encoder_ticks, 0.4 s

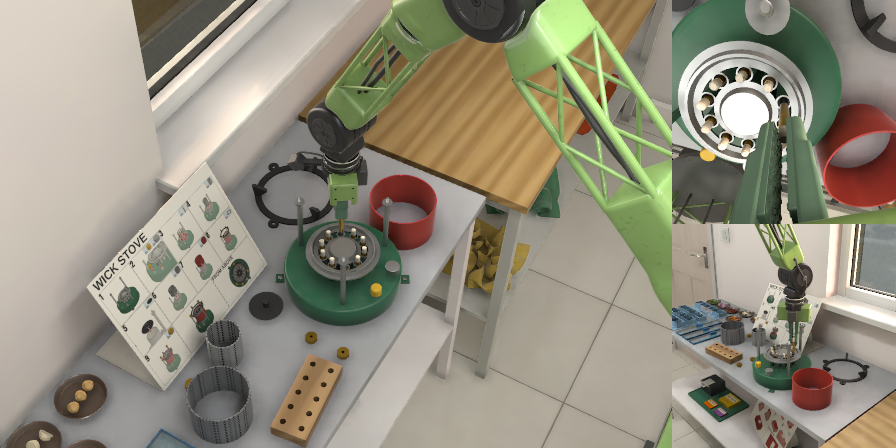R joints 9 46 106 0 28 -45, 832 -126 134, 0 0 -100, 58 -81 0, 7. Torso joints 609. Base. Camera 246 886 1445, 33 -57 -75, -86 -51 0
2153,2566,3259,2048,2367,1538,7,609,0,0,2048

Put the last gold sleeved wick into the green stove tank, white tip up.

2153,2571,3260,2045,2360,1542,4,609,0,0,2048
